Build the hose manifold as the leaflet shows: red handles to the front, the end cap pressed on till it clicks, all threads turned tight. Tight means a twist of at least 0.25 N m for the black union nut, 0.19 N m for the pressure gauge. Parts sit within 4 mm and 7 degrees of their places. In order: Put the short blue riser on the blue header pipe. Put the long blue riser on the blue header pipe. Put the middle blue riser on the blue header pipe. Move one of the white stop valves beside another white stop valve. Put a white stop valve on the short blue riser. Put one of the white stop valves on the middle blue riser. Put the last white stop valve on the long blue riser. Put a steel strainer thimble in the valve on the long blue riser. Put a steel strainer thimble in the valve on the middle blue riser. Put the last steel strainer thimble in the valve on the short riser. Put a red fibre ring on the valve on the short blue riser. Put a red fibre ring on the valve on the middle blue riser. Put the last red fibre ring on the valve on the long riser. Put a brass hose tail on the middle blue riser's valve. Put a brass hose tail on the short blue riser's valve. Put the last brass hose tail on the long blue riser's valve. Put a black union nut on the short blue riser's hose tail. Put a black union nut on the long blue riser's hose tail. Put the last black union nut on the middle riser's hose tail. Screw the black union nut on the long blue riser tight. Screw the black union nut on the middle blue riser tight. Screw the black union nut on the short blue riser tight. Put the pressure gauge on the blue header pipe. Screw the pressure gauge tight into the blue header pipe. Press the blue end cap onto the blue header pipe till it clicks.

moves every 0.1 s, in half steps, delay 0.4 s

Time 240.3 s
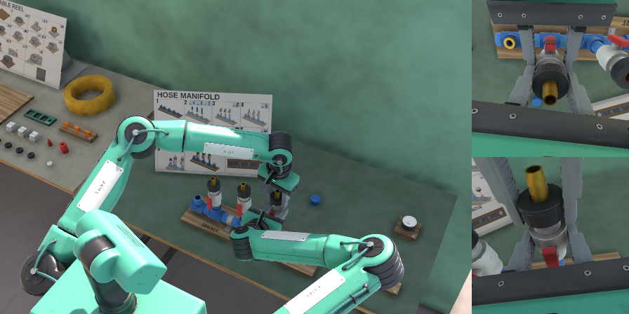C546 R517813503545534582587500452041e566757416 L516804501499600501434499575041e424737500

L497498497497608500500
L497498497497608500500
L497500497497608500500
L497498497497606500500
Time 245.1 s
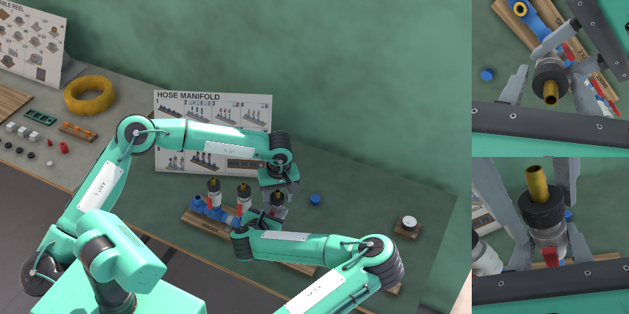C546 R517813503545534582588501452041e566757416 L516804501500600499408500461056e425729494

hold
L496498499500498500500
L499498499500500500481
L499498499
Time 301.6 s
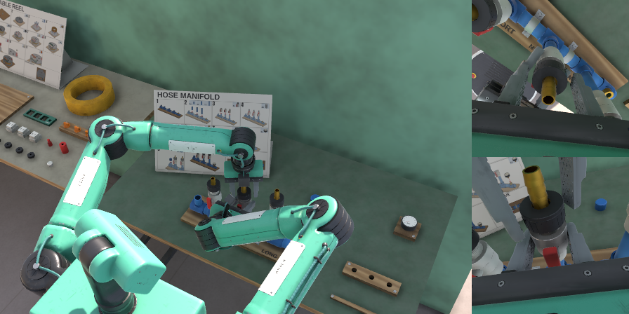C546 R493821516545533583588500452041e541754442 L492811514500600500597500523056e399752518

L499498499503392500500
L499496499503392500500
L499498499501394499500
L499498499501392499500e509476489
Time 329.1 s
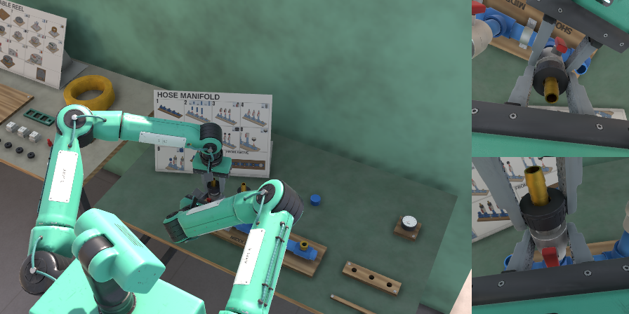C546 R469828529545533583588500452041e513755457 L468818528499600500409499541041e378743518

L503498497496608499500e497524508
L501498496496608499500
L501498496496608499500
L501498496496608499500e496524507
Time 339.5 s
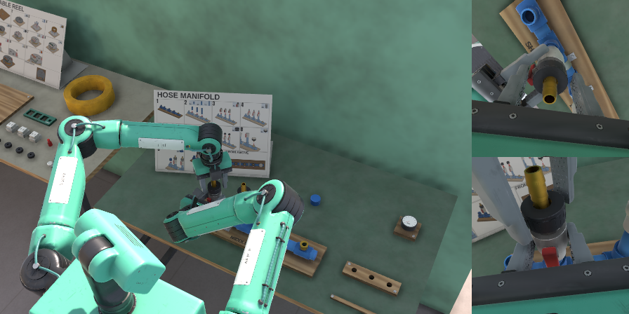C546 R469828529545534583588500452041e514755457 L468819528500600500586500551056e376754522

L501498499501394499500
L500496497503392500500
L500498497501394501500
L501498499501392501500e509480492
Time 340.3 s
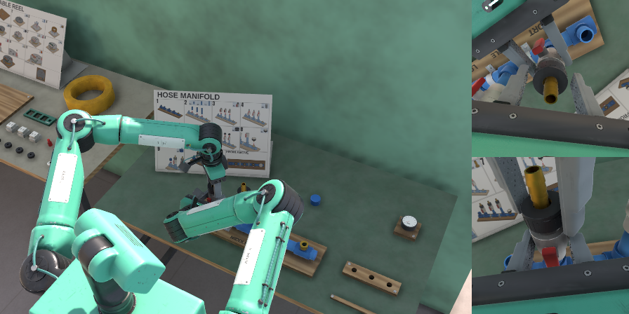C546 R469828529545534583588500452041e514755457 L468819528500600500444500583056e377747520

L500498497501392501500
L500496497503394500500
L501498499503392500500
L500498497501392501500e516474487
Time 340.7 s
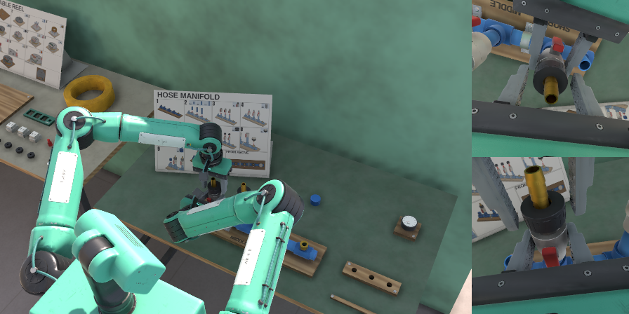C546 R469828529545534583588500452041e514755457 L468819528500600499402500517056e378742518

L501498496501392501500
L500496497501400501500
L501498499500436500500
L501498499
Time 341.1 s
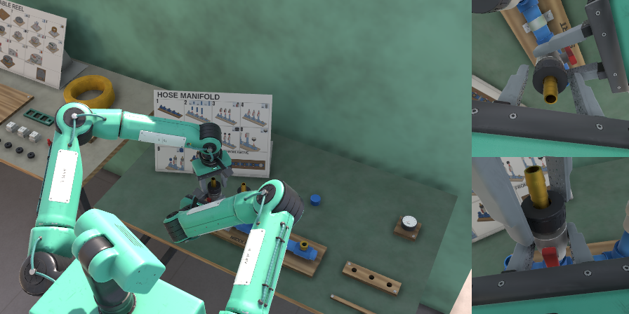C546 R469828529545534583588500452041e514755457 L468819528500600500419500441056e380736515

hold
L500498497500500500481
hold
hold
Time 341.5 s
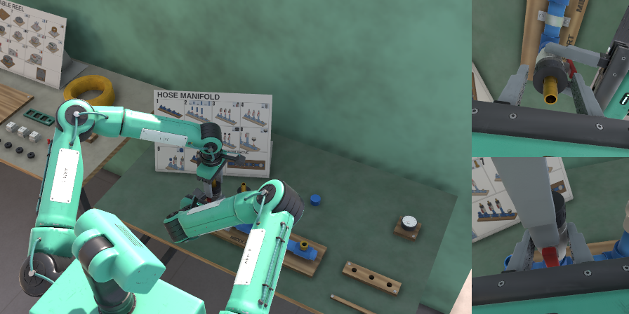C546 R469828529545534583588500452041e514755457 L468818528500600499456499410056e382733513

L500498497500502500494
L500498497500508500500
L500498497500546500500
L501498496500586500500
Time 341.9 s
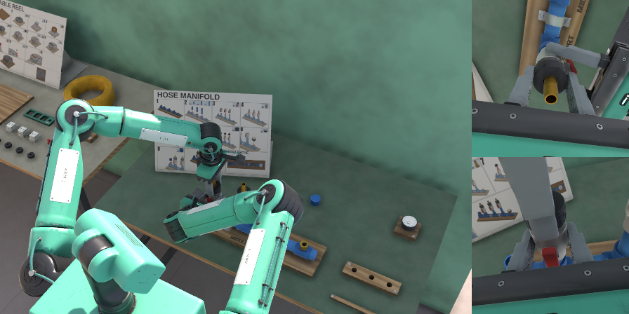C546 R469828529545534583588500452041e514755457 L468818528500600499457499410041e381733513

L503498497500604500500e496528513
L503498497499608499500
L501498496499606499500
L500498497499608499500
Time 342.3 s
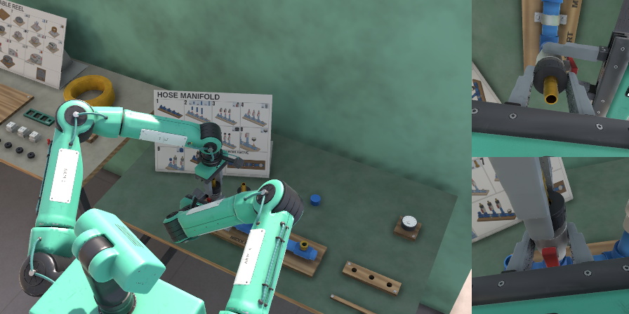C546 R469828529545534583588500452041e513755457 L468818528500600500429500429041e380735515

L501498496499606499500e496528513
L501498496499608499500
L501498496499608499500
L501498496496606499500e496526510
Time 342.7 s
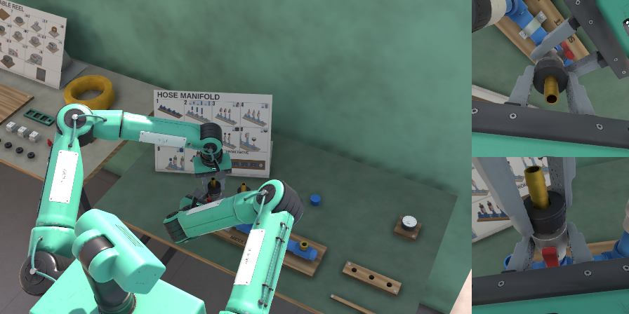C546 R469828529545533583588500452041e513755457 L468819528499600500400499502041e379741517

L501498496496608499500
L501498496496608499500
L501498496496606499500e496522507
L501498496496608499500
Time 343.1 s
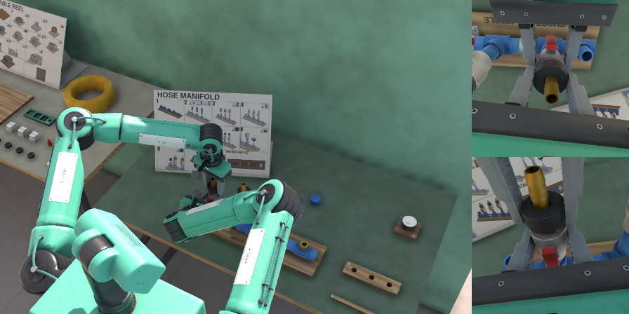C546 R469828529545534582588500452041e513755457 L468819528499600501432499573041e378746519

L501498496496608499500
L501498496496608499500
L501498496497608500500e500520506
L501498496497608500500
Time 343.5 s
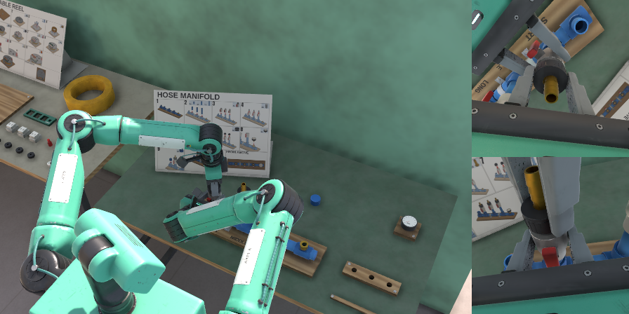C546 R469828529545534582588500452041e514755457 L468819528499600501507499600041e377750521

L501498496497608500500
L500498497499606501500e504516504
L501498499499606501500
L503498497497608500500
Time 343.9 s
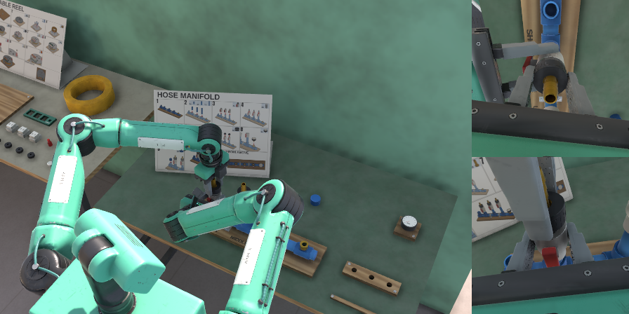C546 R469828529545534582588500452041e514755457 L468819528500600501577499563041e376754522

L503498497497608500500
L503498497499608499500e500514503
L503498497499610499500
L503498497499604499490
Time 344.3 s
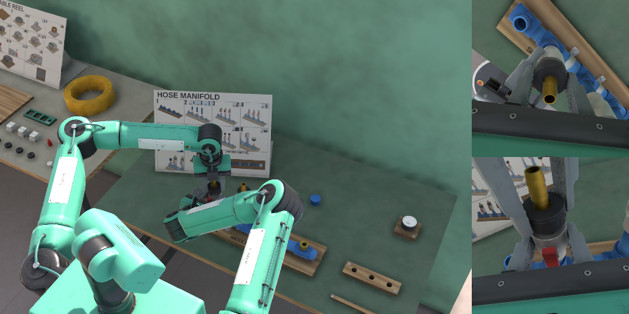C546 R469828529545534582588500452041e514755457 L468819528500600500599500488041e375758523

L501498496499578499500
L501498496499548499500
L501498496499526499500
L503498497499514499500
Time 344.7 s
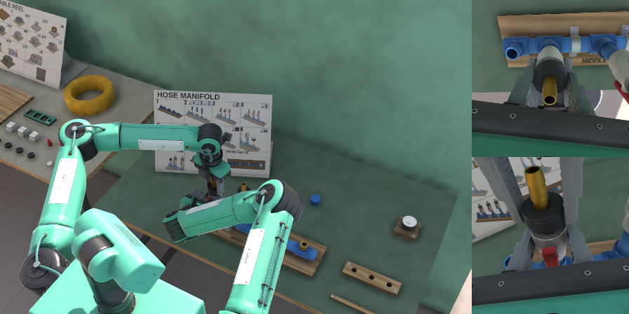C546 R469828529546534582587500451041e513755457 L468819528500600500562501422041e375761523

hold
L501498496
L501498496500504500500
hold
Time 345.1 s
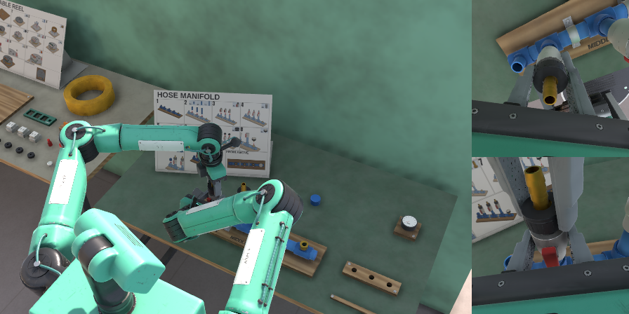C546 R469828529546534582587500451041e513755457 L468819528500600500543500410041e375762524

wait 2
R501500499499496499527 L501498496499504499521
hold
R501498499500498500500 L501498499500502500500
R500496497
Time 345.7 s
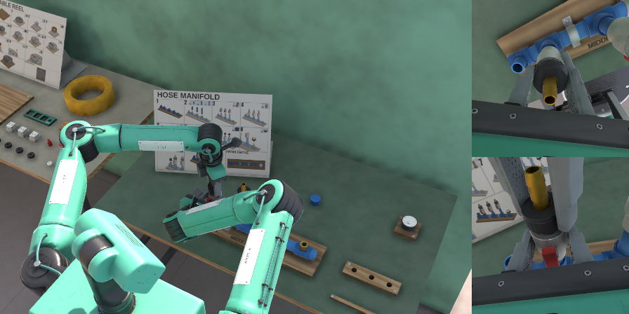C546 R469828529546534582587501451041e513755457 L468819528500600500542500409041e375762524

hold
hold
R494492486 L500486497
R482484465 L500462497e504480496
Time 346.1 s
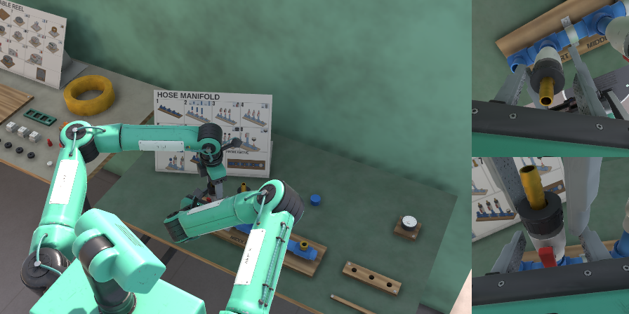C546 R469829529545534582588500452068e514755457 L468819528500600500541500409062e375762524

R470476445 L500442497e506472494
R463470429 L501430496e504470493
R463458443 L500434497e507472493
R468444479 L501442499
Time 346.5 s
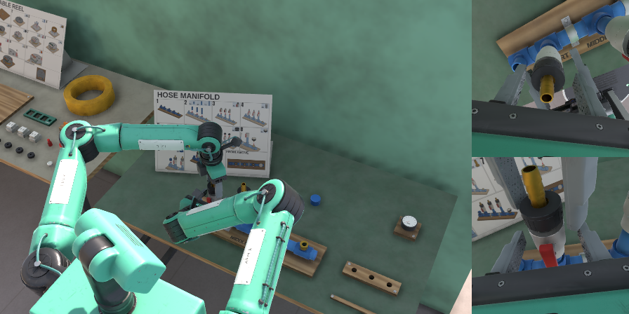C546 R467827526545534582588500452068e513754456 L468815528500600500541500409062e375760523

R472426508 L501462499
R467410518
R465400518 L501496496
R463400517e484460487
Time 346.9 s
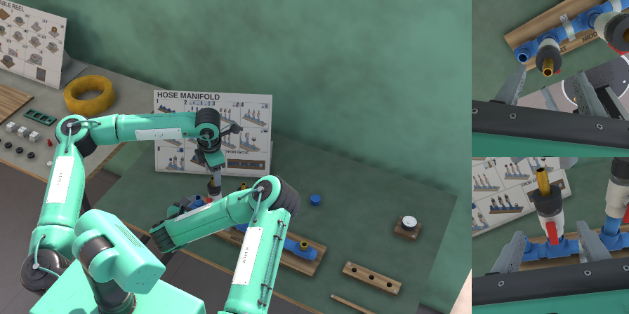C546 R459818516545534583588500452068e510749456 L468802528501600500541500409062e375753522

R467412515e487468490
R476428513e487474490
R484450507e490482493
R493478501e496496499
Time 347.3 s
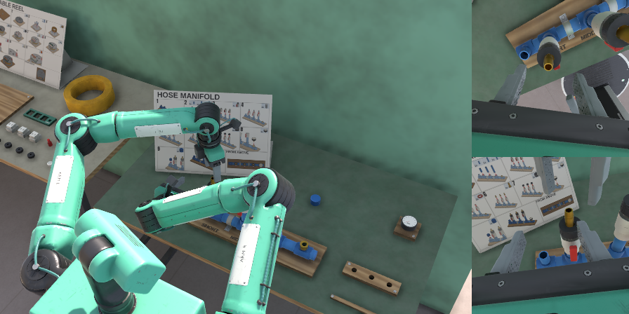C546 R452798520545534582588500452068e507738453 L468800528500600500541500409062e376752521

hold
L500498497
hold
B503498500
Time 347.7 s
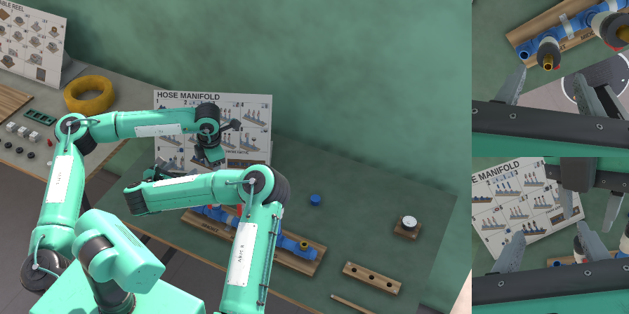C546 R448788523545534582588500452068e505734451 L468800528500600500541500409062e376752521

B512492500
R504498499 B524483500
B535475500
B542470500
B546467501
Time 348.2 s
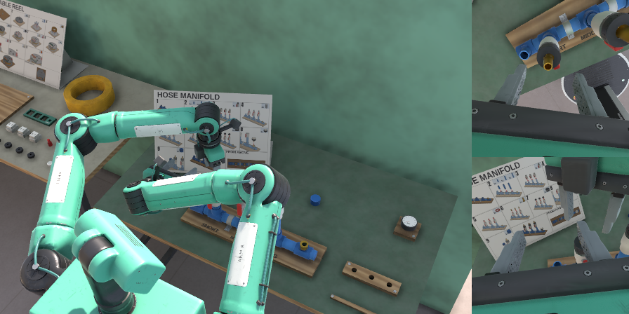C546 R448788523545534583588500452068e507734452 L468799528501600500541500409062e378752523

B546467501
B542470500
B535476500
B524483500
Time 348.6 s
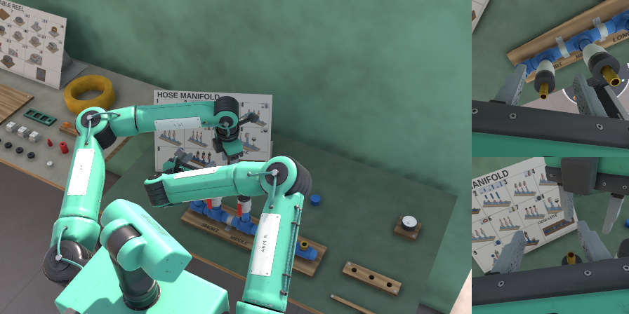C546 R467788532545534582588500452068e526734461 L487800537500600500541500409062e397753532

B511492500
hold
hold
hold
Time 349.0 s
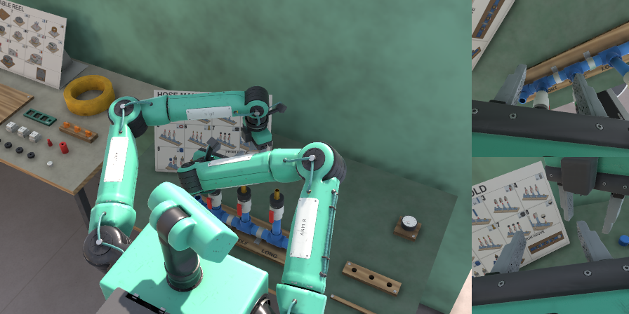C546 R485788541545534583588500452068e542734469 L505800546500600500541500409062e413752540

hold
hold
hold
hold
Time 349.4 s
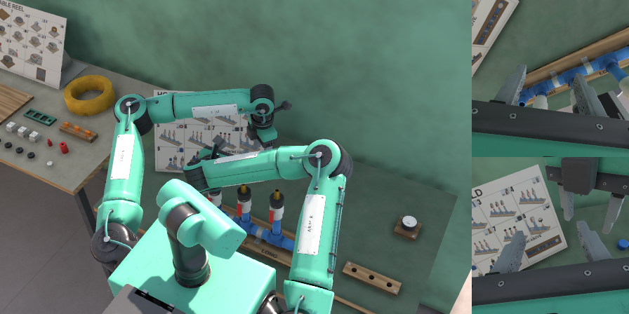C546 R485787541545534583588500452068e543734470 L505799546501600500541500409062e413752540

hold
hold
L515504521500490500503
R504494499500500500512 L528510545501478501500
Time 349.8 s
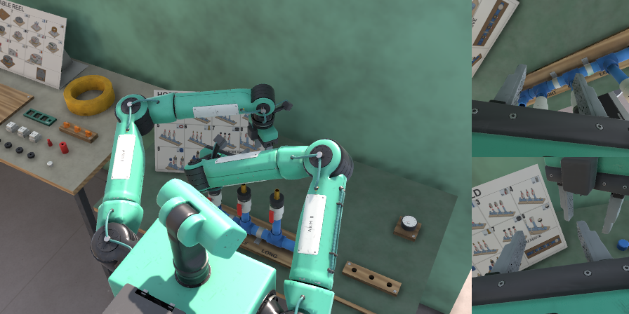C546 R487788542545534583588500452068e543734470 L506800547500600500541500409062e414752540

R518476499494504503500 L535516561501470501500
R538462499487508507500 L538516567500466500500
R568478500484510510500 L541516567501466499500
R593504503482510513500 L541518567503466500500
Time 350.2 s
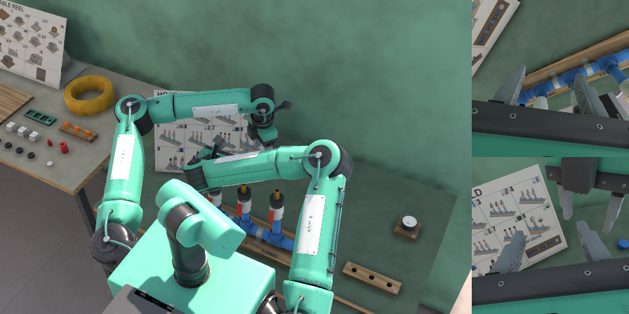C546 R486788541545534583588500452069e543734470 L508800550500600500546500411065e417753540

R606526505480512514500 L539522568503466500500
R607540503480512514500 L538526564501468501500
R602544503480512514500 L528528551500472500500
R602544503480512514500 L520530534501478499500
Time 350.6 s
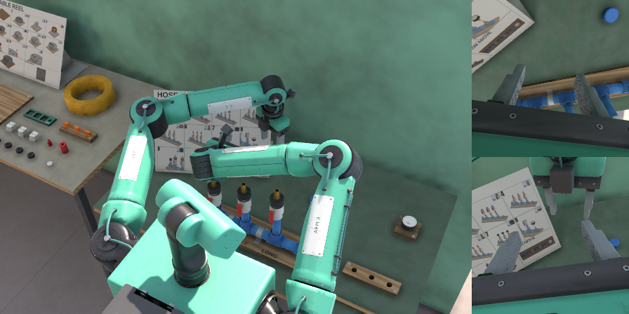C546 R497783542547544576585500447080e555733465 L516804565500600500566500425065e429756539

R602544503480514514500 L510518518503486500500
R602544503480514514500
R602544500482512515500 L500498497501500499500
R600544499483512517500
